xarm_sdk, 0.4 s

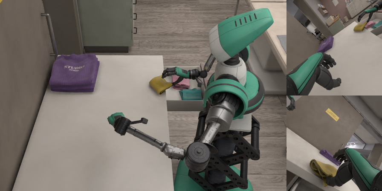R 378 -245 861, 76 21 -61, 59 17 79, 70, tips 15 4 124, 21 91 126, 4 88 125, -12 89 122, -28 91 109. L 505 313 975, 11 -18 -98, -50 84 -21, 46, tips 15 -16 124, 21 -77 125, 4 -77 125, -13 -78 122, -27 -80 109. Base. Camera 134 1310 2139, 19 -72 -67, -97 -26 1
right.set_servo_cartesian([377.8, -245.1, 860.8, 127.9, 0.4, 105.9])
right.set_gripper_position(621)
right.move_thumb(15.0, 4.4, 124.4)
right.move_index(21.0, 90.5, 125.7)
right.move_middle(3.8, 88.4, 125.3)
right.move_ring(-12.3, 89.1, 121.6)
right.move_little(-27.7, 90.6, 108.6)
left.set_servo_cartesian([505.3, 313.1, 975.2, -167.8, 0.1, -149.1])
left.set_gripper_position(410)
left.move_thumb(15.0, -15.9, 123.9)
left.move_index(20.6, -77.0, 125.2)
left.move_middle(4.2, -77.3, 125.2)
left.move_ring(-12.5, -77.6, 121.7)
left.move_little(-27.3, -79.7, 108.9)
base.move(0.0, 0.0, 0.0)

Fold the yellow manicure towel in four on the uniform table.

right.set_servo_cartesian([375.2, -245.3, 856.5, 127.9, 0.4, 105.9])
right.set_gripper_position(510)
right.move_thumb(15.0, 11.1, 124.4)
right.move_index(20.9, 84.6, 125.7)
right.move_middle(3.8, 80.2, 125.3)
right.move_ring(-12.3, 80.7, 121.6)
right.move_little(-27.8, 81.7, 109.3)
left.set_servo_cartesian([505.5, 313.2, 975.1, -167.8, 0.1, -149.1])
left.set_gripper_position(409)
left.move_thumb(14.9, -16.1, 123.9)
left.move_index(20.9, -77.6, 125.0)
left.move_middle(4.2, -78.0, 125.1)
left.move_ring(-12.5, -77.8, 121.7)
left.move_little(-27.6, -79.8, 108.9)
base.move(0.1, 0.0, 0.0)
